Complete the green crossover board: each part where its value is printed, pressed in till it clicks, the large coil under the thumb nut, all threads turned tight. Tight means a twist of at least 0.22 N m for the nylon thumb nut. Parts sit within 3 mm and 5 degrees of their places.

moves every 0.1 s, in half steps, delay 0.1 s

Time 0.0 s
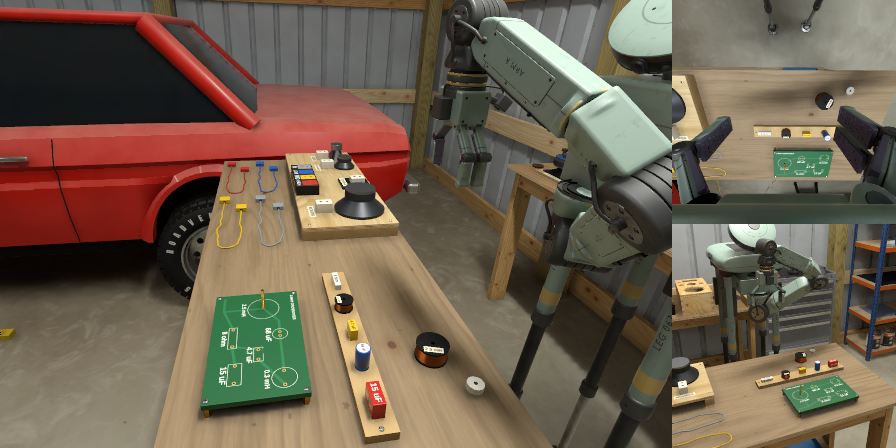C526 R552558422500600500518500402120e589541352

hold
B505500500
B516500499
B525500499
B525499499
B513499499
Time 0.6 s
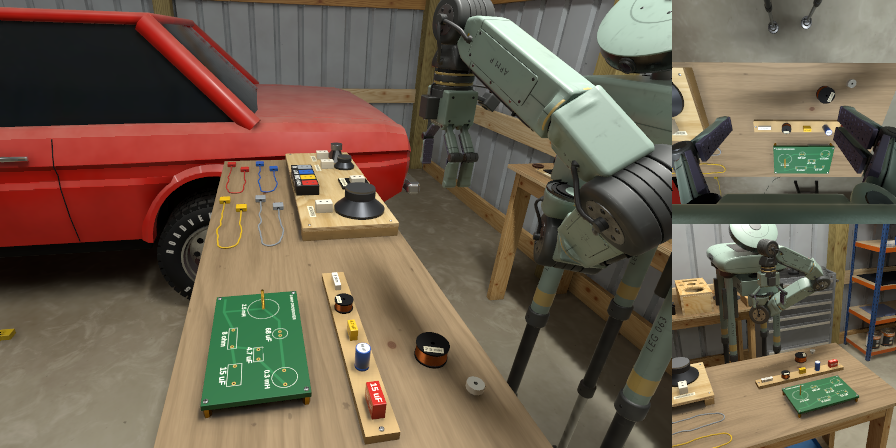C526 R544558421500600500517500402120e583541351

hold
hold
hold
hold
hold
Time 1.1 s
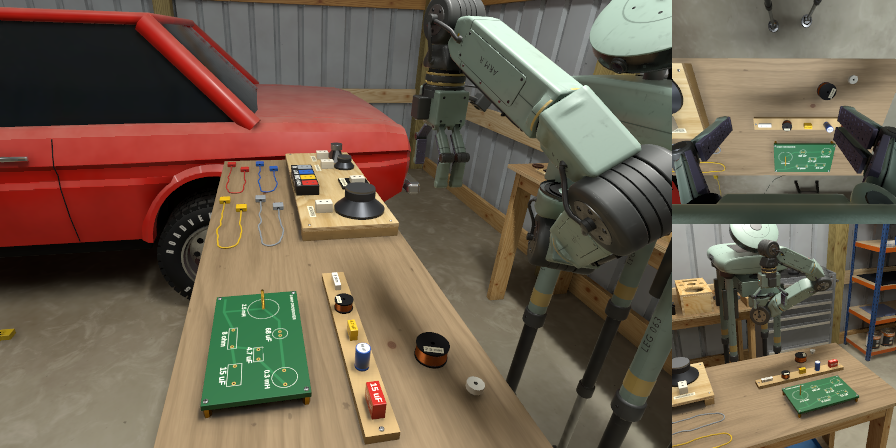C526 R543558421500600500517500402120e580541351

hold
R494506499500494500460
R488514497500486500460
R481520495500476500460
R475526494500470500460
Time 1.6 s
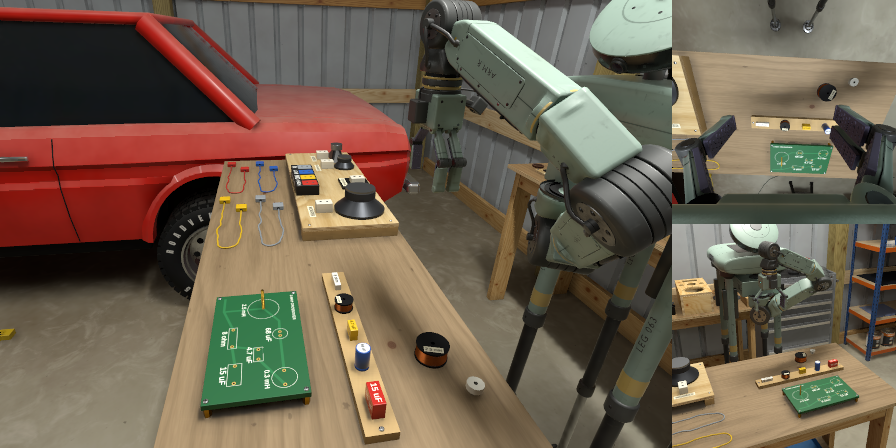C526 R541560420500600500524500403109e580541351

R471530491500466500460
R471532491500464500460
R471532493500464502465
R471532493500464502500e500502498
R469532492500464500500e489514495
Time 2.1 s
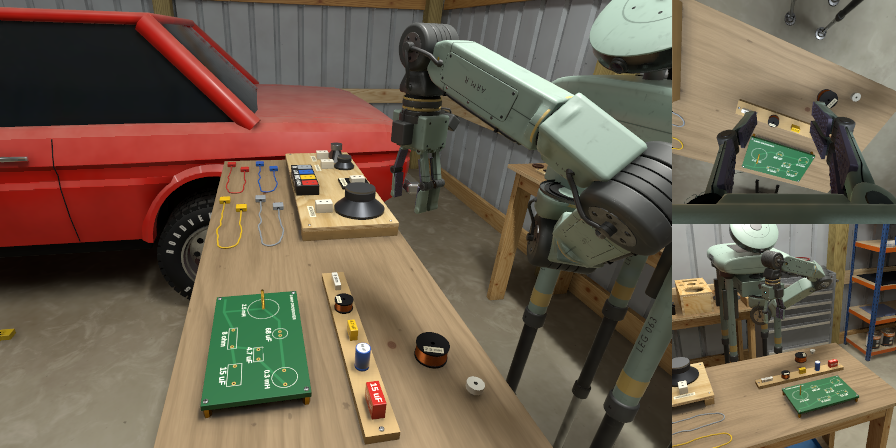C526 R534568418500600500554500416064e583540350

R469532492500464500500e487514495
R471530493500466502500e487516495
R471530493500466502500e483522494
R471532493500464500500e487516495
R471532493500464500500e496504499
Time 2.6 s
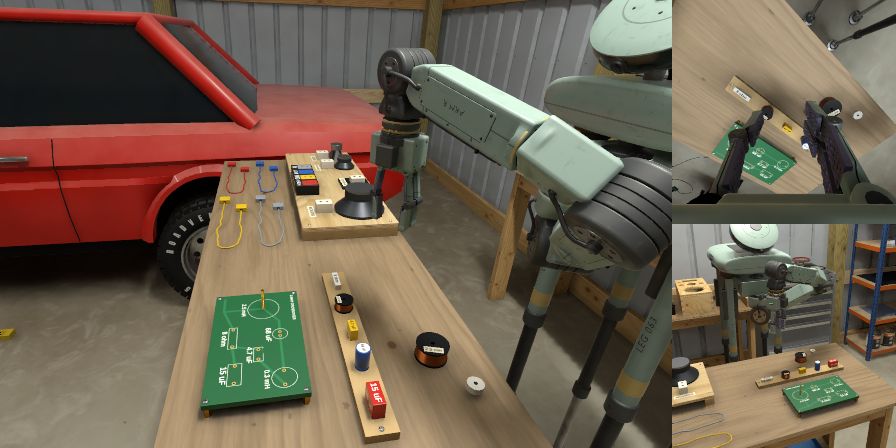C526 R525577416500600500579500439052e579544349

R471532493500464502500e490510498
R471532491500464502500e481524495
R469532492502466500500
R469532492502464500500
R471530493500464500500
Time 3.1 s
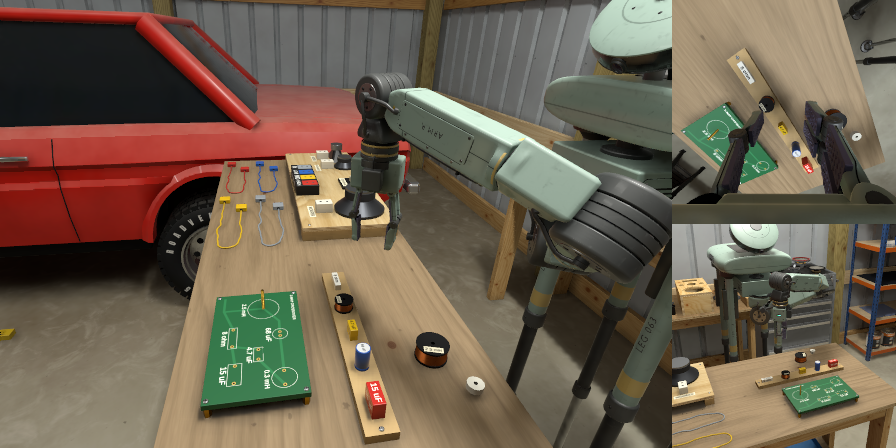C526 R517586414500600500595500469052e575548349

R473532493500466502500e488512499
R471536493500466502500e479530495
R471544493500464500500e481526495
R471556493500464500500e486518497
R473568493500466500500
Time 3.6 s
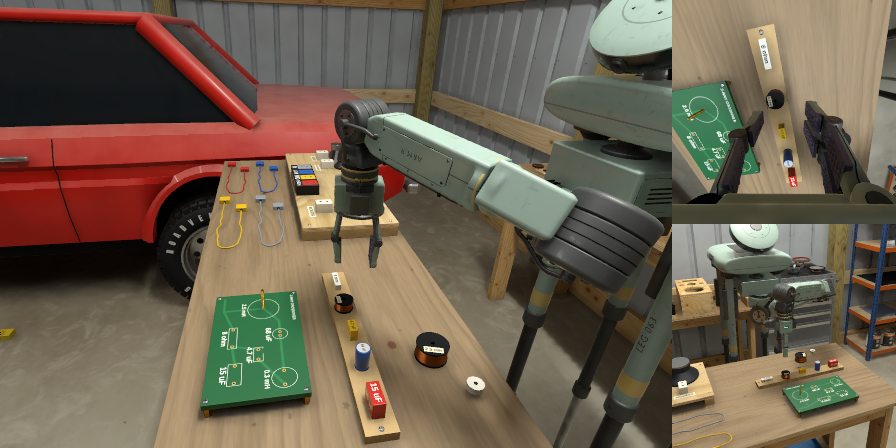C526 R509597412500600500600500502052e572552348

R481572495500476502500
R488564497500488502500
R496544499
R500524500
R500512500500500500500
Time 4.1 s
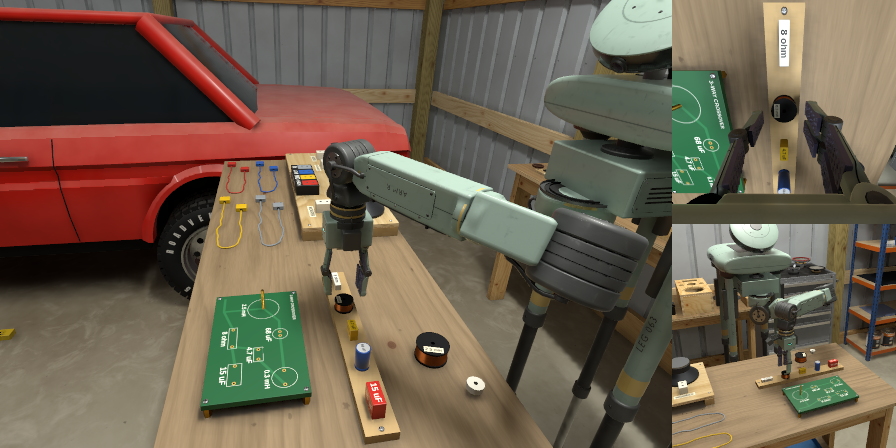C526 R505612411500600500598500517052e569557347

R500506498
hold
hold
hold
R502514500500498500500
R502526500
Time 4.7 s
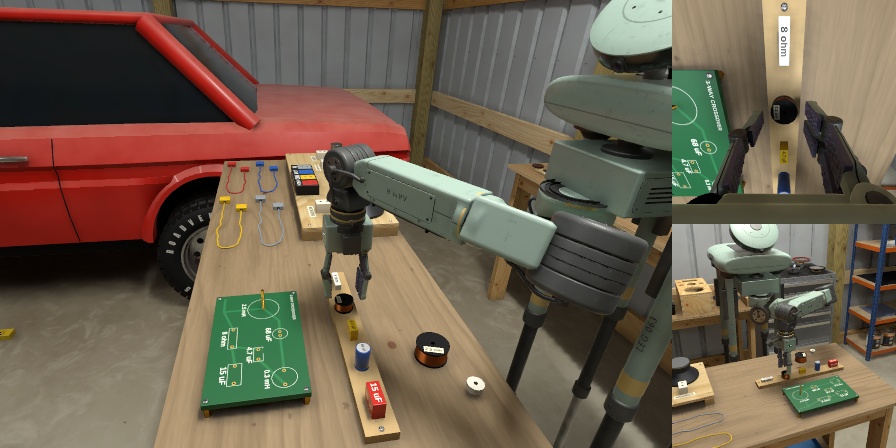C526 R506614411500600500598500517052e569558347

R500532500
R500530500500500500475
R500520500
R500508500
hold
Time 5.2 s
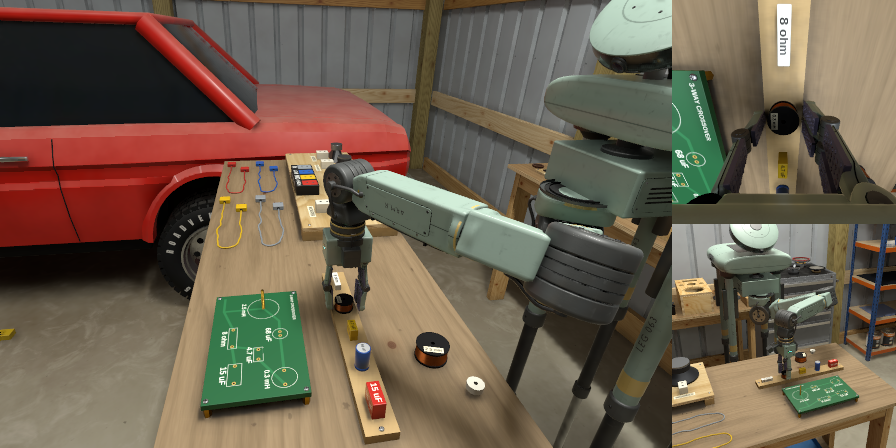C526 R506621411500600500598500518044e569561346

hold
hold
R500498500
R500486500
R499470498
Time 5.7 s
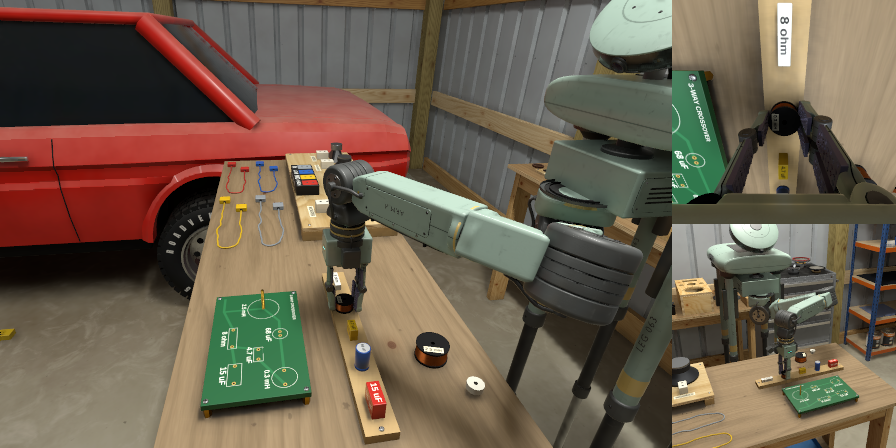C526 R506621411500600500598500518036e569561346

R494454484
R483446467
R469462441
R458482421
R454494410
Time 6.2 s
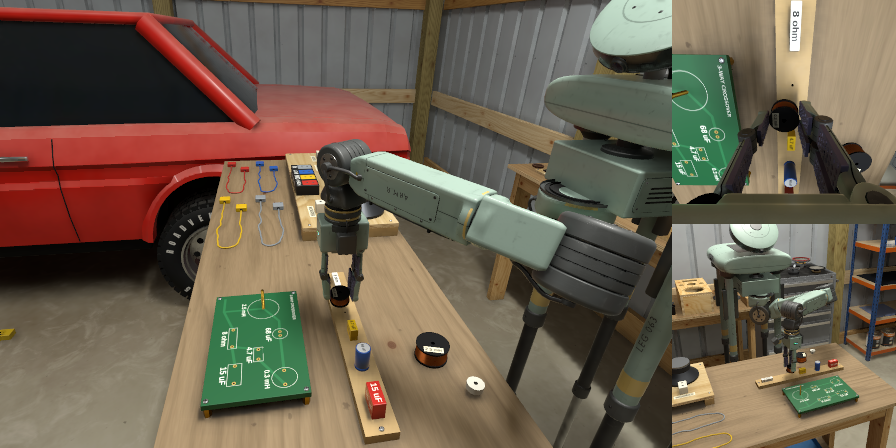C526 R502610403500600500598500518037e571558346

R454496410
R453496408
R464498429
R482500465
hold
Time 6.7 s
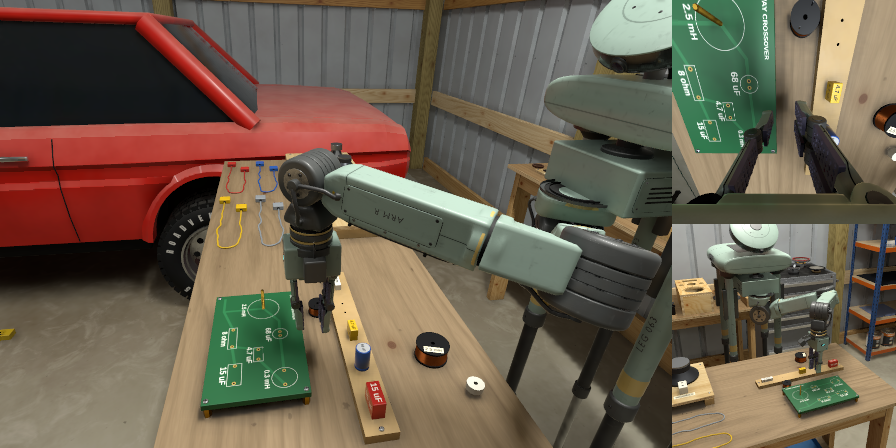C526 R491609380501600501598499518027e572561344

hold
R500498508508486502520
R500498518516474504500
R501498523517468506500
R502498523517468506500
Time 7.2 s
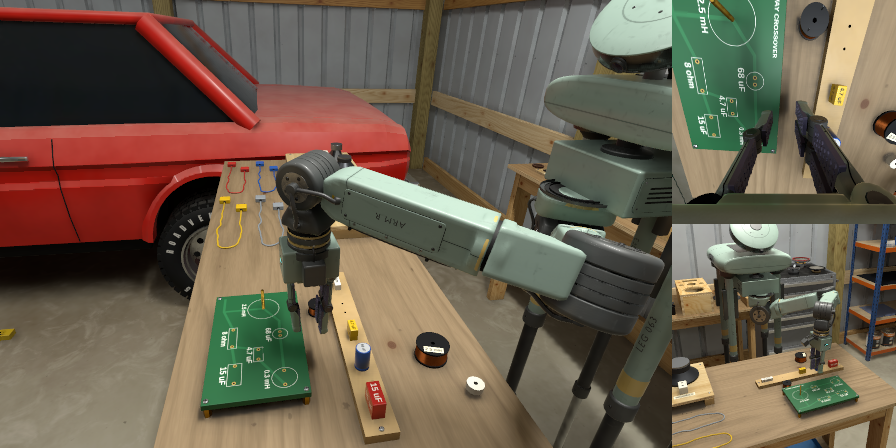C526 R490608381499600506596500528032e573562343

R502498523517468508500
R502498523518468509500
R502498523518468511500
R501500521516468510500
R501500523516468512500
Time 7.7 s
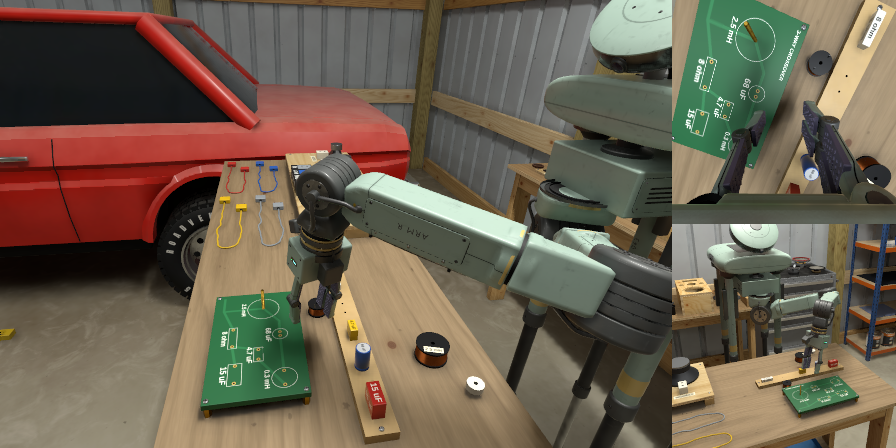C526 R490608388487597519584500555047e579565339

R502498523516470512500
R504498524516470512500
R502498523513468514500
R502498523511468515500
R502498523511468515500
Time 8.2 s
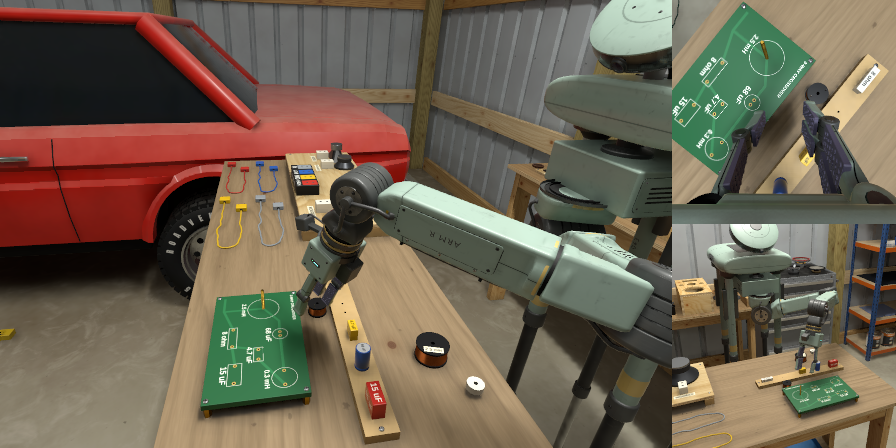C526 R491608394469592525563500577047e588567336

R502500523510468517500
R503500521510470517500
R504500524508470516500
R504500526508468516500
R504504526506468518500
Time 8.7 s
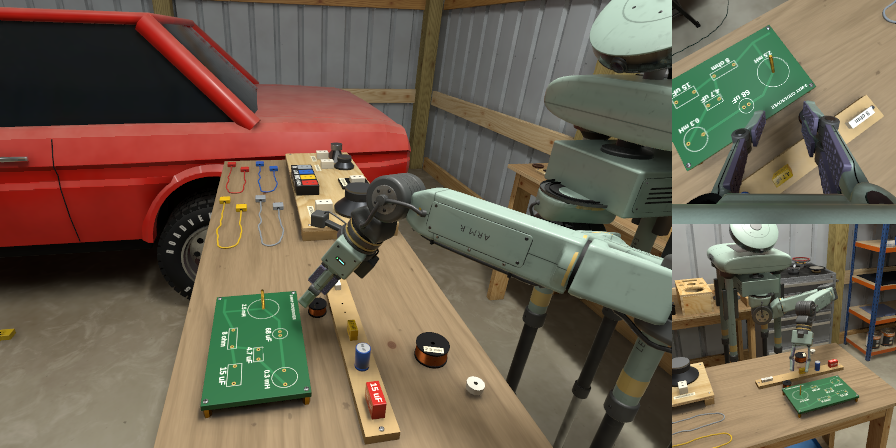C526 R492607400448583521538501593047e596564335

R504508526506470518500e500494502
R503514528505470520500e482518498
R503520530503470519500e469516501
R502522532501470521500
R502522532501472521500
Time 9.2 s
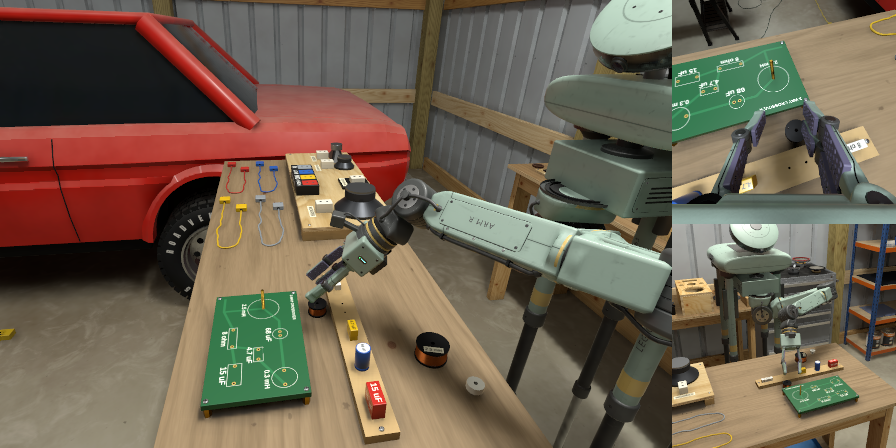C526 R493610408431572507510500600047e594563335

R501516519501482515500
R500510506501492504500
R500506500
hold
hold
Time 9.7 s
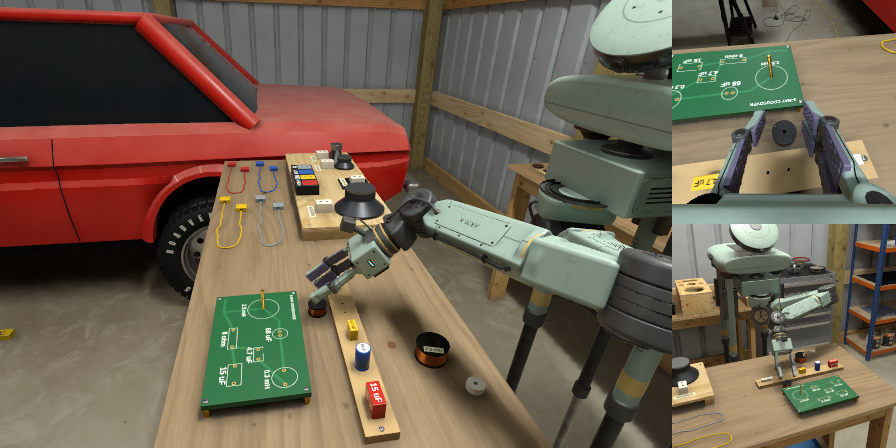C526 R493614412424564497496500600047e586564337

hold
R500516500
R500532502
R500538502
R500534500e493518496
